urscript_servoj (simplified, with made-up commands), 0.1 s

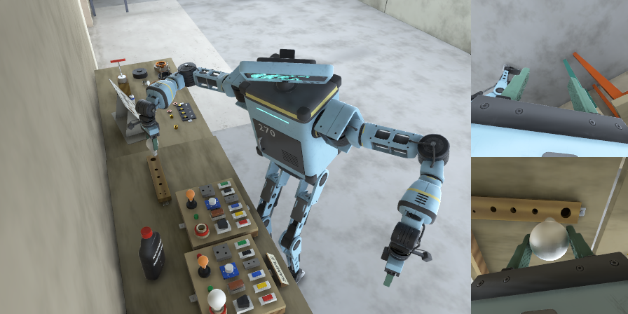R joints 84 85 -75 99 -94 82 -155, 397 -534 155, 1 0 -100, -17 -98 0, 58. L joints 66 107 -80 100 96 -60 96, 249 646 107, 0 1 -100, 97 24 0, 68. Torso joints 478. Base. Camera 1151 802 1258, -55 -55 -63, -70 72 -2
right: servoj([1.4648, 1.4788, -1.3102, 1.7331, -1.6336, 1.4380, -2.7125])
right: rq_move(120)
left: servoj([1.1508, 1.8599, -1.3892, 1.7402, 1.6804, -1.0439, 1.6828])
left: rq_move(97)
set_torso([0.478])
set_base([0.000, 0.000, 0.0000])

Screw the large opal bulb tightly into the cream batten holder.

right: servoj([1.5071, 1.4189, -1.2622, 1.8111, -1.6378, 1.5366, -2.6599])
right: rq_move(131)
